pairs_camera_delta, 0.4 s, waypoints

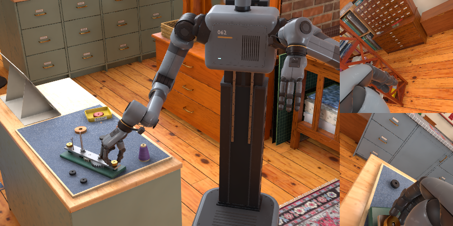R -222 191 1900, 3 89 45, -94 18 -29, 19, tips 14 28 123, 25 66 124, 6 63 124, -14 43 56. L 372 -46 1518, 4 89 45, 28 -44 85, 96, tips 17 13 122, 29 -106 123, 6 -107 125, -18 -107 121. Base. Camera 1094, -3 -89 -45

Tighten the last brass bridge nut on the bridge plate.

R: position x=+0 y=+2 z=-2 rotation rx=-0.8 ry=-31.9 rz=-16.6 grip=+6 thumb thumb_x=+1 thumb_y=-2 thumb_z=+0 index index_x=+0 index_y=+3 index_z=+0 middle middle_x=+0 middle_y=+4 middle_z=+0 ring ring_x=+0 ring_y=-1 ring_z=+1 | L: position x=+0 y=+1 z=+0 rotation rx=+0.0 ry=-0.6 rz=+0.0 | base forward=+0 left=+0 turn_left=+0.0
